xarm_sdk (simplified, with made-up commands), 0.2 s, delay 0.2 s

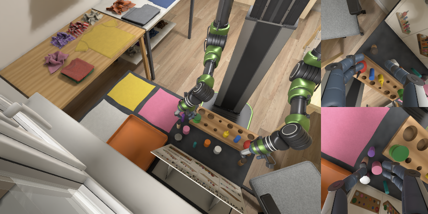R 482 -223 117, 1 0 -100, -52 85 0, 34, tips 0 -26 145, 12 25 146, -12 25 146. L 560 140 163, 0 0 -100, 50 -87 1, 47, tips 0 33 146, 12 -32 146, -12 -32 147. Base. Camera 933 -79 1000, -43 -29 -85, -46 88 -7
right.set_servo_cartesian([481.8, -222.5, 117.5, -180.0, 0.5, -148.5])
right.set_gripper_position(230)
right.move_thumb(0.0, -25.8, 144.8)
right.move_index(11.5, 25.4, 146.1)
right.move_middle(-11.5, 25.3, 146.2)
left.set_servo_cartesian([559.9, 140.0, 162.9, 179.6, -0.1, 29.9])
left.set_gripper_position(318)
left.move_thumb(0.0, 32.6, 145.7)
left.move_index(11.5, -31.6, 146.5)
left.move_middle(-11.5, -31.7, 146.7)
base.move(0.0, 0.0, 0.0)

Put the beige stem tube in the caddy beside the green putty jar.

right.set_servo_cartesian([508.0, -249.2, 105.6, -180.0, 0.3, -162.1])
right.set_gripper_position(243)
right.move_thumb(0.0, -26.9, 145.8)
right.move_index(11.5, 26.4, 147.1)
right.move_middle(-11.5, 26.3, 147.2)
left.set_servo_cartesian([559.9, 139.9, 162.9, 179.6, -0.1, 29.9])
left.set_gripper_position(316)
left.move_thumb(0.0, 32.8, 145.7)
left.move_index(11.5, -31.3, 146.4)
left.move_middle(-11.5, -31.3, 146.7)
